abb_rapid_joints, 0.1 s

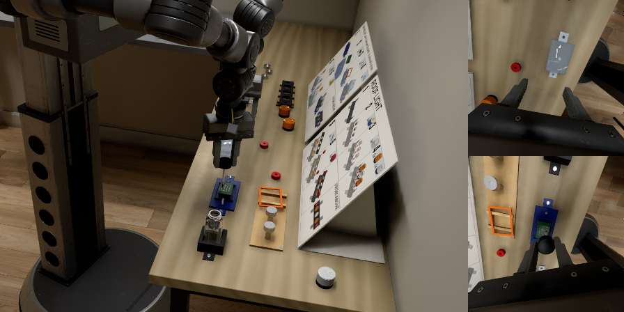R joints 98 7 -121 103 -59 1 -129, 469 -79 100, 0 0 -100, -73 -68 0, 32. L joints 94 20 -119 125 -65 -12 -57, 390 159 92, 0 0 -100, -93 -37 -1, 70. Torso joints 832. Base. Camera 886 -1008 773, -33 77 -54, 89 44 9
T_ROB_R: MoveAbsJ [97.9,6.9,-120.9,102.8,-59.5,1.3,-128.8], vmax, fine, tool0;
T_ROB_R: g_MoveTo 31.5;
T_ROB_L: MoveAbsJ [94.3,19.7,-119.2,124.7,-64.7,-12.1,-57.2], vmax, fine, tool0;
T_ROB_L: g_MoveTo 70.3;
Set_torso [832.4];
Set_base [0.0,0.0,0.0];

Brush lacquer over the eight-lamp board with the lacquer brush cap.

T_ROB_R: MoveAbsJ [97.6,5.6,-120.4,102.1,-59.5,1.4,-128.1], vmax, fine, tool0;
T_ROB_R: g_MoveTo 23.5;
T_ROB_L: MoveAbsJ [94.3,19.7,-119.2,124.6,-64.7,-12.1,-57.3], vmax, fine, tool0;
Set_base [-0.1,0.0,0.0];
